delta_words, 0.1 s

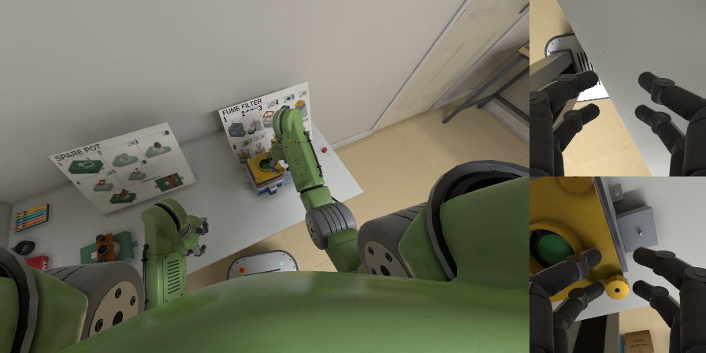R 69 700 400, 0 100 0, 99 0 16, 28, tips 18 -22 146, 18 22 146, -18 23 147, -18 -22 147. L -220 681 108, 0 100 0, 2 0 100, 37, tips 19 26 146, 18 -26 147, -18 -26 147, -18 26 147. Base. Camera 861, 0 89 45, 100 0 0

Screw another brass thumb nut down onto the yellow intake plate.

R down 1 tipaway 0 close 6t500504500i500495500m500495500r500505500 L right 0 tipaway 0 open 1t500501500i500500500m500500500r500500500 B500500500
